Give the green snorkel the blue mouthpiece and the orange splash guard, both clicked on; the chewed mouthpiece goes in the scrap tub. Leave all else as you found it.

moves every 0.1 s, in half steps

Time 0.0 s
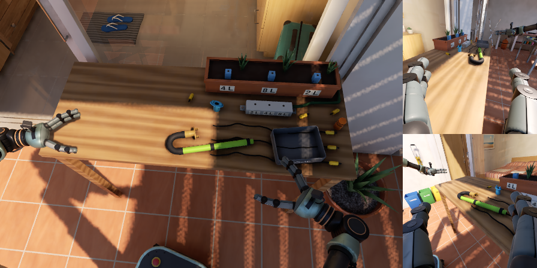C564 R542694305423507564564508576126t500425646i512574647m488574647e538656214 L379698350598507517517497402126t500575645i512426647m488426647e343649278

R499498498 L499498498
R499504498 L499502498e502506501
R499516498e501518502 L501516498e501518502
R499534498e501532504 L501534498e502534501
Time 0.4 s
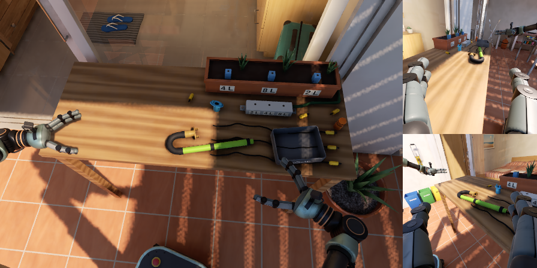C564 R542697305423507564564508576126t500425646i512574647m488574647e538657214 L379701350598507517517497402126t500575645i512426647m488426647e344651279

R499546498e500540508 L499546498e508542508
R499552498e501542510 L499550498e512544513
R499548498e500542508 L501546498e509542510
R501540498e501540504 L501542498e503542503
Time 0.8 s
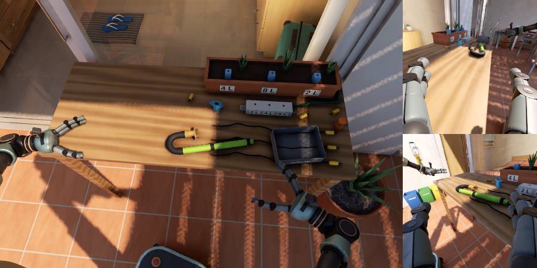C564 R542708305423507564564508576126t500425646i512574647m488574647e538666216 L379711350598507517517497401126t500575645i512426647m488426647e345659280

R501534496e501544498 L499536496e497544495
R501520496e502540491 L499520498e488536487
hold
hold
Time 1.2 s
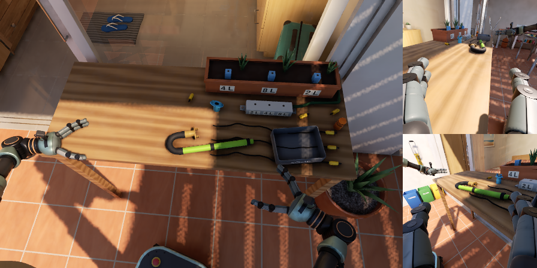C564 R542712304423507564564508576126t500425646i512574647m488574647e538674214 L379715350598507517517497401126t500575645i512426647m488426647e343667278

R499498498
hold
hold
R491490505509496487500t500507500i500493500m500493500 L527498507499506511500t500492500i500508500m500508500
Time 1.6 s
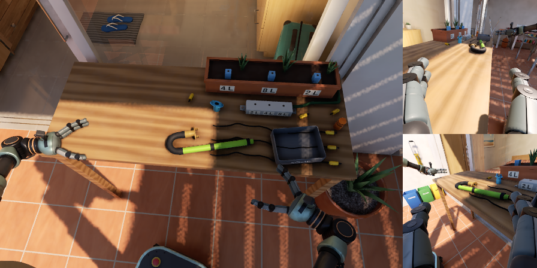C564 R542712305423507564564507576126t500425646i512573647m488573647e538673214 L379716350598507517517497401126t500575645i512426647m488426647e344666278

R482480511520490474500t500512500i500488500m500488500 L559496517498514523500t500488500i500512500m500512500
R474470517531484461500t500511500i500489500m500489500 L588492526495518535500t500489500i500512500m500512500
R468464521535482453500t500509499i500490499m500490499 L605488530495518543500t500491500i500511500m500511500
R465460524538480450500t500507500i500489500m500489500 L615486529496516547500t500493500i500511500m500511500
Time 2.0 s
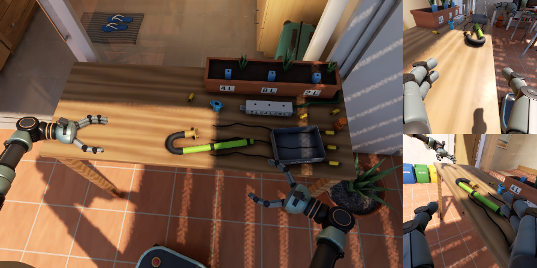C564 R536706309420517558552472581103t500439646i512559647m488559647e537674214 L398715356594533503505496400103t500561646i512441647m488441647e345667279

R463458522540478450500t500506500i500489500m500489500 L619482526496514549500t500494500i500511500m500511500
R461456523542476449500t500506500i500488500m500488500 L620482522496510549500t500494500i500511500m500511500
R460458521540474450500t500507500i500489500m500489500 L619480518498506548500t500494500i500511500m500511500
R460458519541474452500t500507500i500489500m500489500 L613482513498502546500t500493500i500511500m500511500
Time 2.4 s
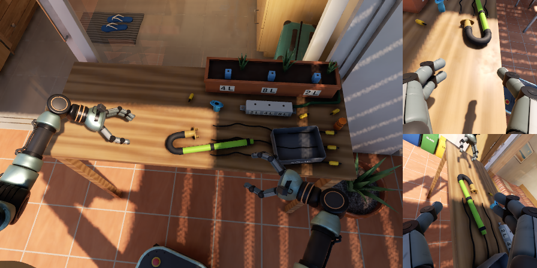C564 R528698314419531550520435573082t500447646i512545647m488545647e535675215 L423712360578563496499495400082t500554646i512454647m488454647e359672283

R462456519541474452500t500508500i500488500m500488500 L606480509500498546500t500492500i500504500m500504500
R460454519541472452500t500508500i500488500m500488500 L603480505500494546500t500491500i500505500m500505500
R458452520539470452500t500509500i500495500m500495500 L600480502500492546500t500491500i500504500m500504500
R459458517538472457500t500509500i500495500m500495500 L589484501501492543500t500491500
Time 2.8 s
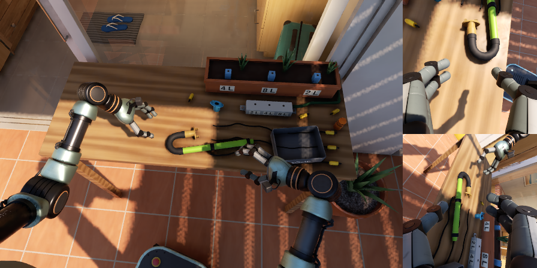C564 R520689318423545545481416552061t500456646i512535647m488535647e531676220 L444709361554584499505495400066t500544646i512460647m488460647e383674288

R461458517537472459500t500509500 L579486500503490541500t500493499i500508499m500508499
R462462514533474462500t500503499i500496499m500496499 L567492496504490538500t500498500i500501500m500501500
R468466511529478467500t500515497i500486497m500486497 L553500496503492532500t500491498i500507499m500507499
R472470510524482473500t500505500i500499500m500499500 L539518498502494522500t500500499i500498500m500498500
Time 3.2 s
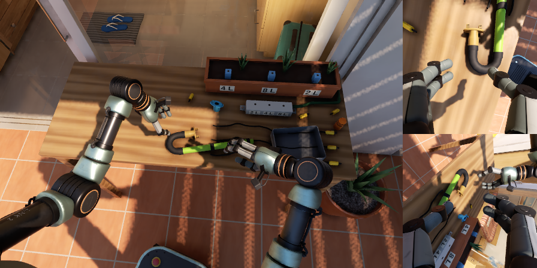C564 R513682321429555544452416526042t500467644i512527645m488527645e526676226 L458708361532595503512499401054t500536645i512466646m488466646e406670288

R477476508517486479500t500513498i500492499m500492499 L525534500t500501500
R483482505512488484500t500498501i500506501m500506501 L514538498501500504500
R486488504510492489500 L506526500
R492492500505496495500i500506501m500506501 L502512499
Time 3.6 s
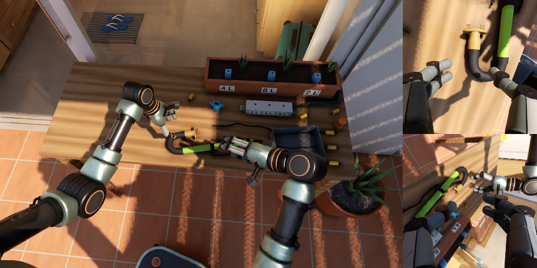C564 R510679323431558544441420515044t500469645i512530646m488530646e522676229 L461715362529596503512500401059t500539645i512463646m488463646e411669287

R498496499501498498500 Li500499500m500499500
hold
hold
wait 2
R497498497
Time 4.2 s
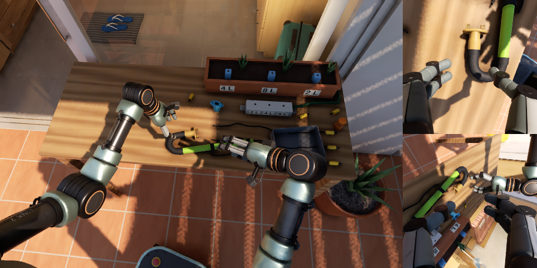C564 R510679323431559543441421514047t500467645i512531647m488531647e522676230 L461715362529596503512500401060t500539645i512462646m488462646e411669287

R497496495 L497496497
hold
hold
hold
L510514497500498508500t500496500i500504500m500504500
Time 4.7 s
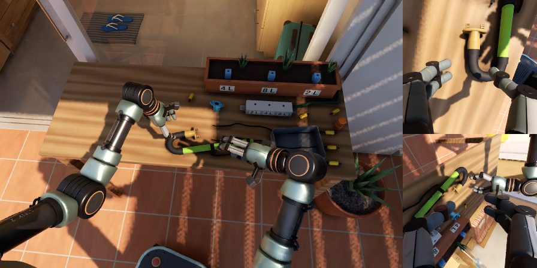C564 R509679323431559543441421514047t500467645i512531647m488531647e522676230 L460715361529596503512500401060t500539645i512462646m488462646e411669287

L521532494498498517500t500495500i500505500m500505500
L527540491497500519500t500495500
L521540492498500515500t500495500i500505500m500505500
R498498499 L513538494501500510500t500495500i500505500m500505500
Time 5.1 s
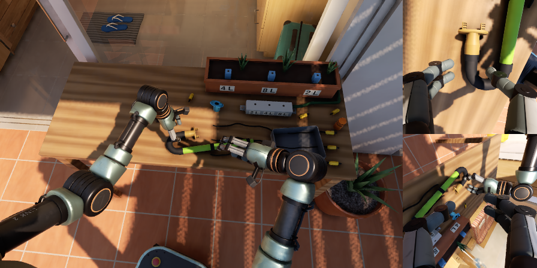C564 R510679323431559543441421514047t500467645i512531647m488531647e522676230 L465723360517598502513500401050t500534646i512467646m488467646e417665288

L507532496t500495500i500505500m500505500
L501524498500498500500t500495500i500505500m500505500
L499516498t500495500i500505500m500505500
L500506500500500500500t500495500i500505500m500505500
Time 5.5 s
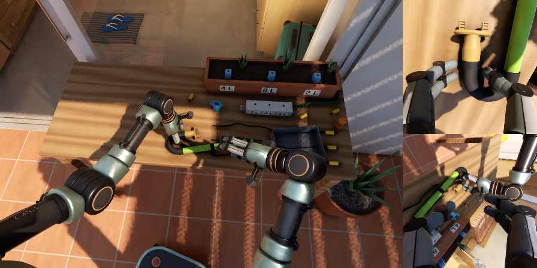C564 R509679323432559543441421514047t500467645i512531647m488531647e522676230 L466729360516599502514500401038t500528646i512473646m488473646e418664289

Lt500495500i500505500m500505500
L499498498t500495500i500505500m500505500
Lt500495500i500505500m500505500
Lt500495500i500505500m500505500
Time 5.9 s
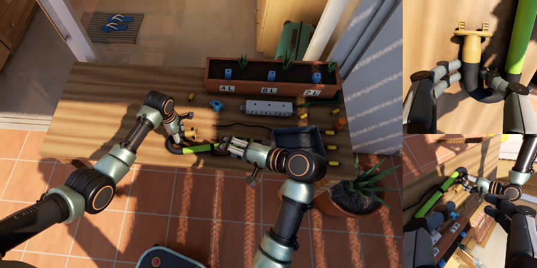C564 R509679323431559543441421514047t500467645i512531647m488531647e522676230 L466729360515599502514500401027t500522646i512479646m488478646e418664289

Lt500495500i500505500m500505500
Lt500500499i500500501m500505500
Lt500501500i500499500m500505500
Lt500485494i500512496m500510496
Lt500470485i500523490m500520491
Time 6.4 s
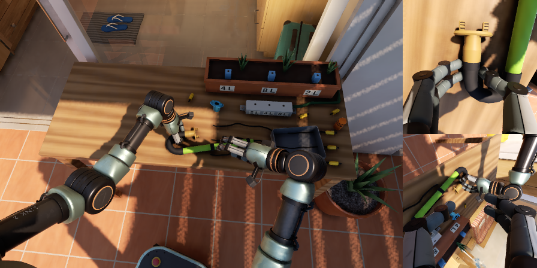C564 R509679323431559543441421514047t500467645i512531647m488531647e522676230 L466729360515599502514500401022t500521646i512481647m488483647e418664289

Lt500461477i500530486m500527486
Li500529486m500527486
R499496496 L498480499
R500494492499498498500 L499450498499502498500
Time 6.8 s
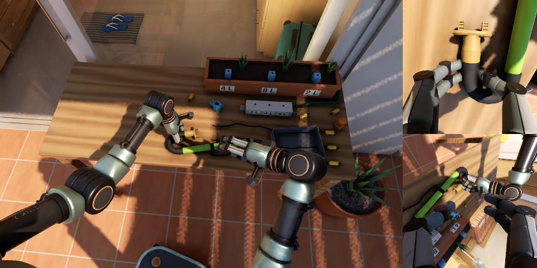C564 R509678323431559543441421514047t500467645i512531647m488531647e522676230 L466729360515599502514500401018t500518644i512482646m488484646e418664289

R499494490 L506430492500516492500
R495496491 L517434485499538482500
R493502496500498500500 L523444479502556475500
R488506501 L527454476504564470500
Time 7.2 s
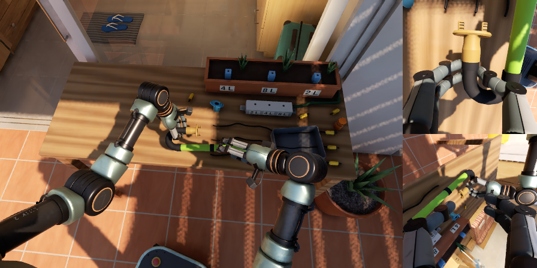C564 R509678321431559542440421514047t500467645i512531647m488531647e522676229 L470716358526597498490500401018t500518644i512482646m488484646e417665289

R486508504 L530462473508564467500
R486506504 L534462472510564466500
R488506503 L536460472513562465500
R490506503 L535460470517562462500
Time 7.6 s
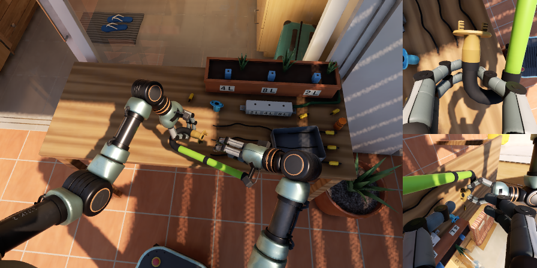C564 R507680323431559542440421513047t500467645i512531647m488531647e519677230 L477708353545589488449515416018t500518644i512482646m488484646e416666288

R490506503 L533464470519558462500
R490504503 L532462471521556461500
R492504502 L530464473521550463500
R492504502 L528468474520546466500
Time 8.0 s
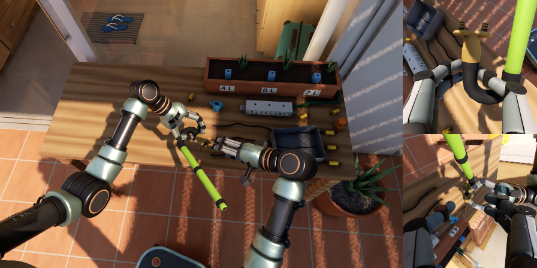C564 R505681323431559542440421513047t500467645i512531647m488531647e517677231 L485700347561577479428542445018t500518644i512482646m488484646e415667288

R492504502 L525472477516536469500
R494502502 L520476480516530473500
R494502502 L512482484513522478500
L509484487508516485500
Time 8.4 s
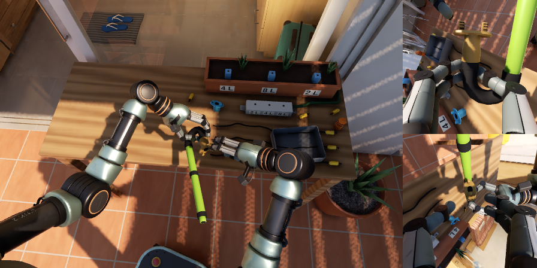C564 R504683324431559542440421514047t500467645i512531647m488531647e516677231 L489696343569567473428562468018t500518644i512482646m488484646e414668287

R496500499 L506488490506510490500
hold
L499498498499502498500
L499498498
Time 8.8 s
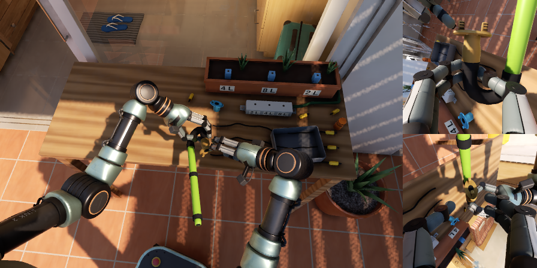C564 R504683324431559542440421513047t500467645i512531647m488531647e516678231 L490694342571564471430566473018t500518644i512482646m488484646e414668287

hold
B503500500
B512500500
B525499500
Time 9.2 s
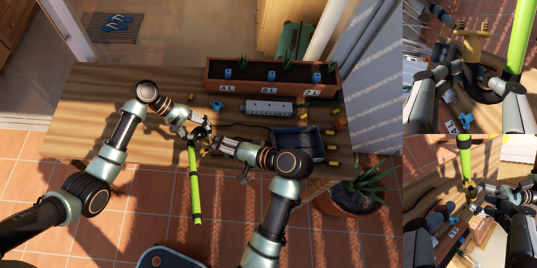C564 R504682325431559542440421513047t500467645i512531647m488531647e516678233 L491694342571564471430566473018t500518644i512482646m488484646e415668289

Lt500465479i500530485 B537499500
R503504510500500500500 B547498500
B553498500
B556498500
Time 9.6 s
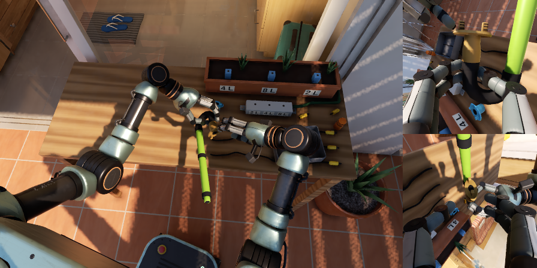C564 R512683343431559542440421513047t500467645i512531647m488531647e524677249 L498695360571564471430566473018t500518644i512482646m488484646e422667306

B554499500
B547499500
B538499500
B526499500
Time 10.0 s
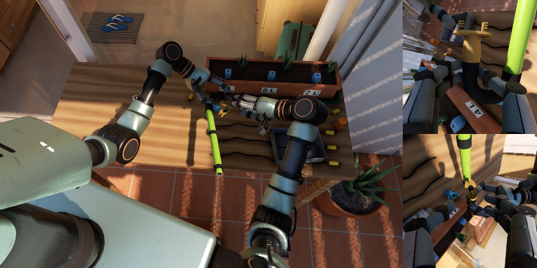C564 R520683362431559542440421513047t500467645i512531647m488531647e532678268 L507695379571564470430565473018t500518644i512482646m488484646e431668324

B514500500
hold
hold
hold
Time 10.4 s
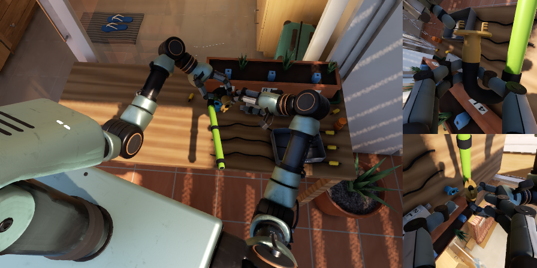C564 R521683364431559542440421513047t500467645i512531647m488531647e533678271 L508694381571564471430566473018t500518644i512482646m488484646e432668327

hold
hold
hold
hold
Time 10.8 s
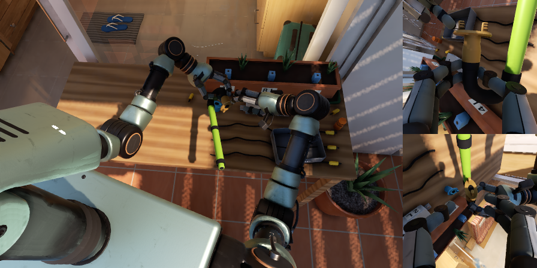C564 R521683365431559542440421513047t500467645i512531647m488531647e533678271 L508695382571564471430566473018t500518644i512482646m488484646e432667327

hold
hold
hold
R485508506499500498500t500505500i500495500m500495500
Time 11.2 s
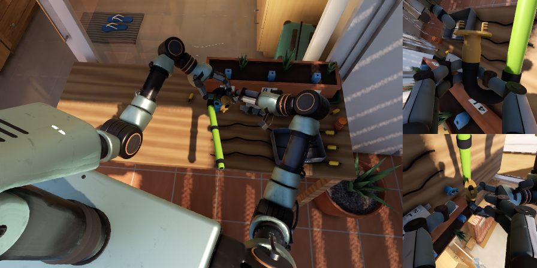C564 R521683364431559542440421513047t500467645i512531647m488531647e533678271 L508694381571564471430566473018t500518644i512482646m488484646e432668327

R471518516499502498500
R462522521499502498500i500495500m500495500
R462524519499502496500t500505500i500495500m500495500
R467522515t500505500i500495500m500495500
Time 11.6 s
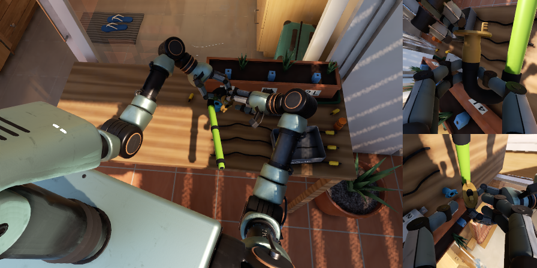C564 R515688368433561542439422514036t500473645i512526647m488526647e526678274 L508694382571564471430566473018t500518644i512482646m488484646e432667327

R475518513i500495500m500495500
R484512509t500505500i500495500m500495500
R489508505t500505500i500495500m500495500
R492504502i500495500m500495500
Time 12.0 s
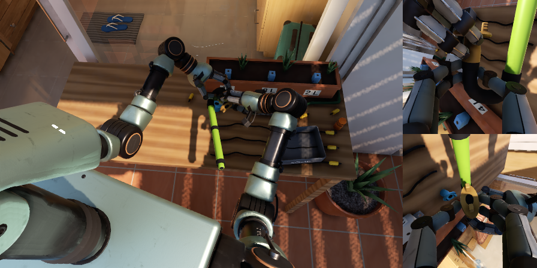C564 R511691371433561542438423514025t500479645i512520647m488520647e522678275 L508694382571564471430566473018t500518644i512482646m488484646e432668327

Rt500502500i500495500m500495500
Rt500499500i500498500m500500499
Rt500515494i500490496m500489496
Rt500529486i500480491m500479491
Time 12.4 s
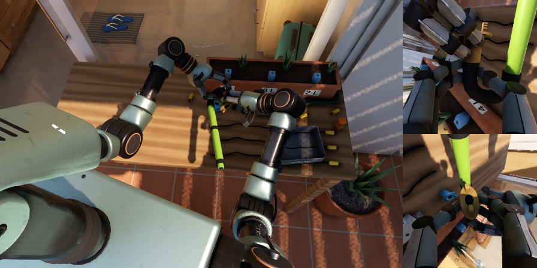C564 R511691371433561542438423515020t500480645i512517646m488518646e521678275 L508694382571564471430566473018t500518645i512482646m488484646e432668327

Rt500538477i500472485m500470486
Rt500536478i500472486
Rt500535479
R499498496i500471486
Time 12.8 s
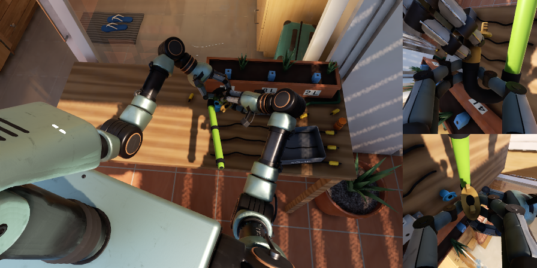C564 R511691371433561543439422515018t500482644i512517646m488518646e521678275 L508694382571564471430566473018t500518645i512482646m488484645e432668327

R500494484
R502490470
R502488460
R502486454
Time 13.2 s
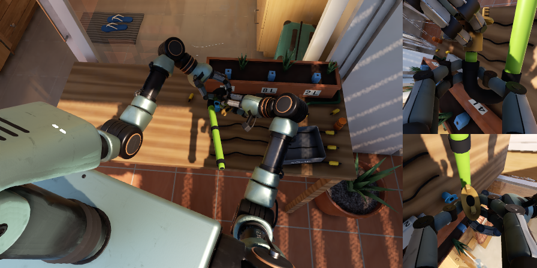C564 R511690366433561543438423515018t500482644i512517646m488518646e522680272 L508694381571564471430566473018t500518645i512482646m488484645e432668327

R504486460
R503490466
R503492472
R501492481
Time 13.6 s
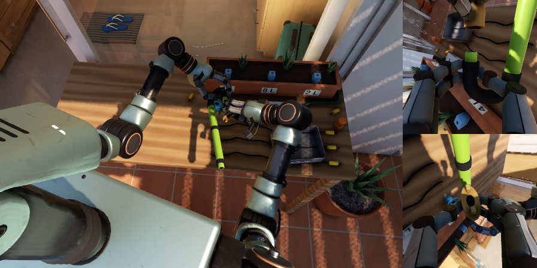C564 R512688359433561543438423515018t500482644i512517646m488518646e523682266 L508694382571564471430566473018t500518645i512482646m488484645e432667327

R499496490
R498498494
hold
hold
R519504495489512505500
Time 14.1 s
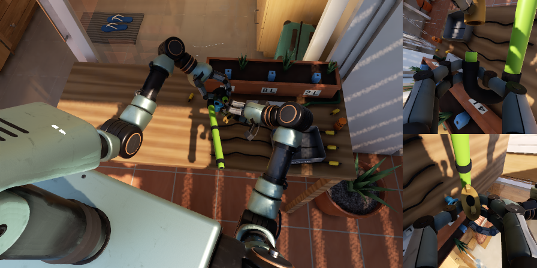C564 R512688359433561542438423515018t500482644i512517646m488518646e523682265 L508694382571564471430566473018t500518645i512482646m488484645e432667327

R542512489478526512500
R564520485468538519500
R578524481461546523500
R582524480459550524500
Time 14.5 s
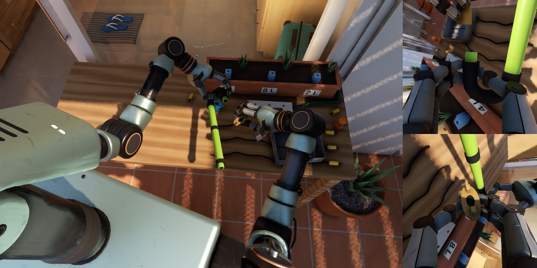C564 R524692356437563545455423545018t500482644i512517646m488518646e534682260 L508694382571564471430566473018t500518645i512482646m488484645e432667327

R581524478457550524500
R583526478457552526500
R581524478462552527500
R581526478462554527500
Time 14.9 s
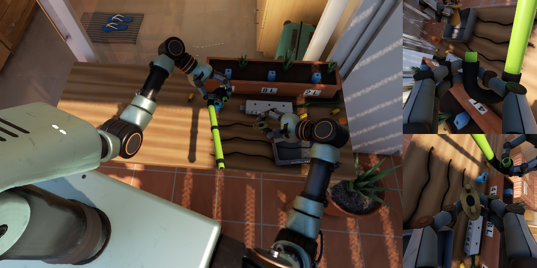C564 R542698352442565549492436577018t500482644i512517646m488518646e547679252 L508694382571564471430566473018t500518645i512482646m488484645e432667327

R579524479462554527500
R577522479462554527500
R577522479464554528500
R575522480466554528500t500534480i500470484
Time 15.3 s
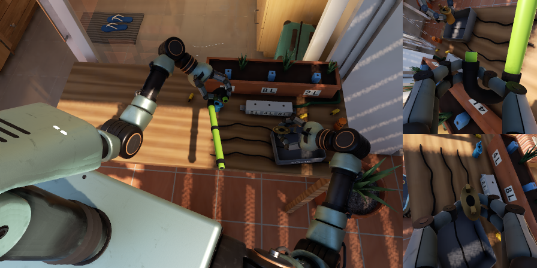C564 R559703348448568552535462585018t500482644i512517646m488518646e556675246 L508694381571564471430566473018t500518645i512482646m488484645e432667327

R571522479468556527500
R563522481468554527500
R554528484472550526500
R535544493479540520500
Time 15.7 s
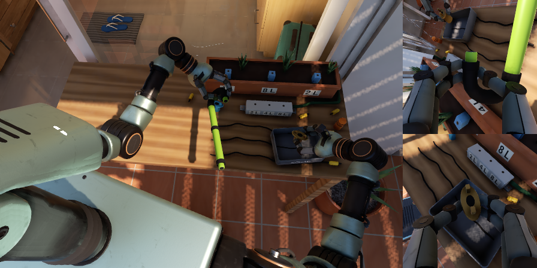C564 R574709344454570555571491570018t500482644i512517646m488518646e562671242 L508694381571564471430566473018t500518645i512482646m488484645e432667327

R515564500487526514500
R498566509493512506500
R490558511498504501500
R489542507
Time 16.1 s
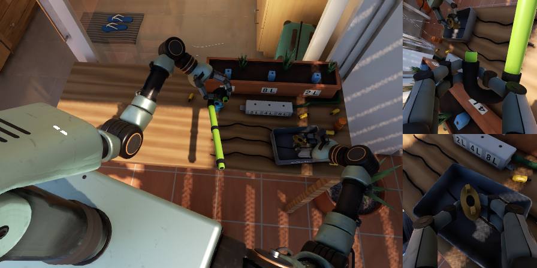C564 R575722346456571556579501561018t500482644i512517646m488518646e558673246 L508694382571564471430566473018t500518645i512482646m488484645e432667327

R492528502
R496514501
hold
hold
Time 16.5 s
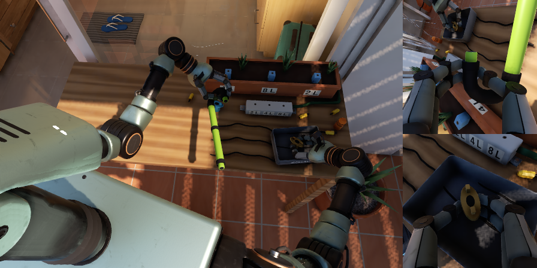C564 R575726346457571556579500561018t500482644i512517646m488518646e556674247 L508694381571564471430566473018t500518645i512482646m488484645e432667327

hold
R497496497t500518492i500484493m500484494
Rt500501500i500499500m500499500
R499494498t500499500i500501500m500501500 Lt500465480m500528486
R499496498t500498500i500502500m500503500
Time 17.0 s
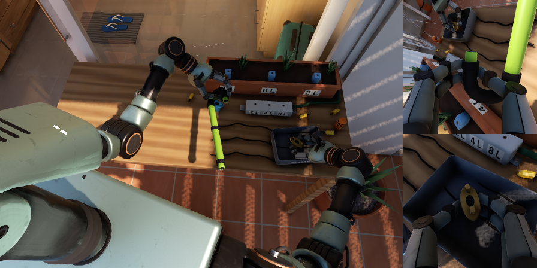C564 R575726346457571556579500561021t500480645i512518647m488519647e556674247 L508694381571564471430566473018t500518645i512482646m488484645e432667327

Rt500497500i500503500m500503500
Rt500492500i500510500m500508500
Rt500482500i500518500m500516500
Rt500484501m500515500
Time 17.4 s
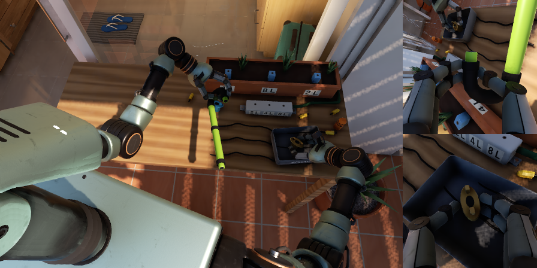C564 R575726346457571556579500561038t500472645i512527647m488527647e556674247 L508694381571564471430566473018t500518645i512482646m488484645e432667327

Rm500511500
hold
Ri500502500
R500486494 L495494497
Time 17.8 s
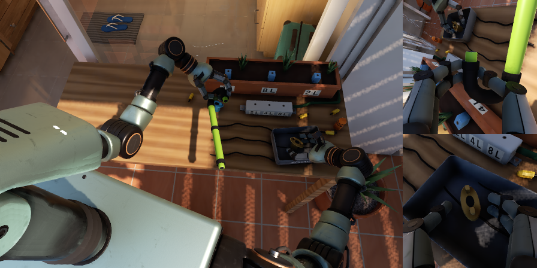C564 R575726346457571556579500561059t500461646i512537647m488537647e556674247 L508694381571564471430566473018t500518645i512482646m488484645e432667327

R508456483 L491488496
R517426473 L484482496500498500500
R526400464 L481478493
R525390462500498500500 L479476491502496501500
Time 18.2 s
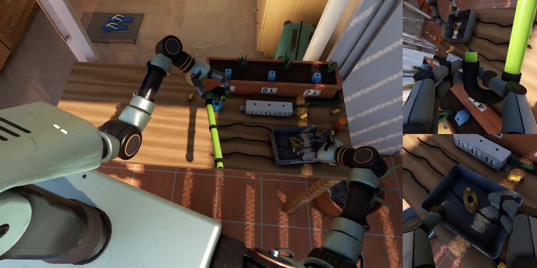C564 R578713341457571556579500561059t500461646i512538647m488538647e563670240 L506692381571564471430566472018t500518645i512482646m488484645e431669327

R515386469502496499500 L477474492
R487402491504490501500 L472474495502496499500
R444444530506484500500 L468478498504496499500
R407476562506480500500 L465486501506496498500
